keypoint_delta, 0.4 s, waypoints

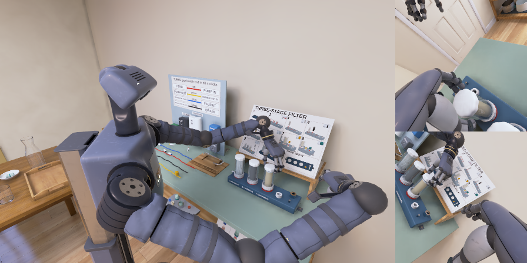R 426 482 516, 25 91 34, 12 -38 92, 96, tips 15 -12 123, 21 106 124, 4 106 125, -13 107 122, -28 104 102. L 343 570 809, 0 100 1, -42 -1 91, 60, tips 16 -9 124, 24 -85 125, 7 -84 126, -10 -41 61, -21 -40 56. Base. Camera 742, -1 41 91, 100 3 0

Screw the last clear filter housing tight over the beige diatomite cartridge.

R500500500 L500500500453499455545499542t499500500i500499500m500500500r500501505l500500502 B500500500
